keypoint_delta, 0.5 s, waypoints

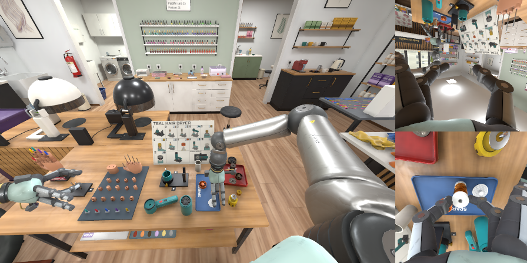R 92 655 393, 1 100 -1, 10 -1 -99, 25, tips 0 -23 144, 23 97 134, 0 19 145, -23 100 132. L -455 438 290, 78 34 52, -55 0 83, 44, tips 0 31 145, 23 -101 131, 0 -30 147, -23 -101 131. Base. Head -24 36. Camera 732, 0 59 80, 100 0 0

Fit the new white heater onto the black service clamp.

R479459507501499484498500516t500543472i500493505m500445453r500488509 L500500500498500504503500496t500500500i500498498m500500500r500498498 B500500500 E501500
